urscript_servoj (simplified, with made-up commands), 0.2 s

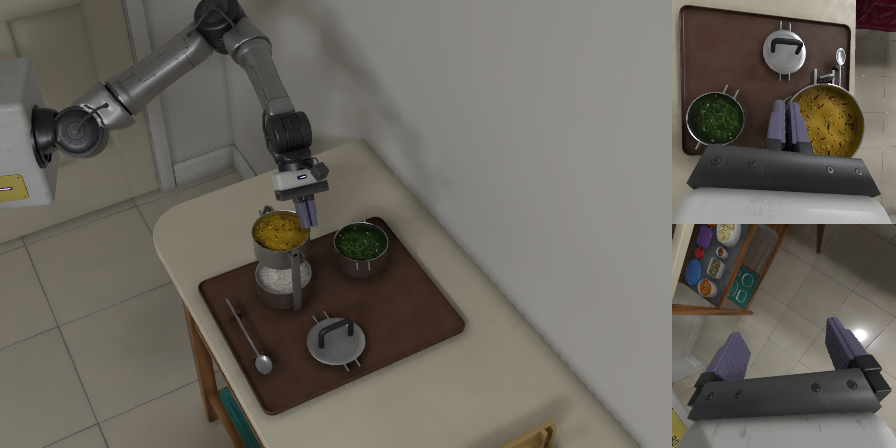R joints 78 22 -54 98 -95 89 11, 542 -8 198, 15 53 -83, 88 -46 -14, 94. L joints 43 126 -55 107 -65 38 -2, 334 673 190, 63 11 -77, 20 -98 2, 4. Torso joints 169. Base. Camera 1509 548 1372, -70 11 -71, 15 99 0
right: servoj([1.3680, 0.3843, -0.9470, 1.7078, -1.6636, 1.5454, 0.1895])
right: rq_move(0)
left: servoj([0.7462, 2.1911, -0.9586, 1.8675, -1.1270, 0.6595, -0.0436])
left: rq_move(245)
set_torso([0.169])
set_base([0.000, 0.000, 0.0000])

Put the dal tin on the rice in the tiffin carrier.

left: servoj([0.7424, 2.1698, -1.0331, 1.8851, -1.1571, 0.5818, -0.0398])
left: rq_move(254)
set_base([0.000, 0.000, 0.0002])
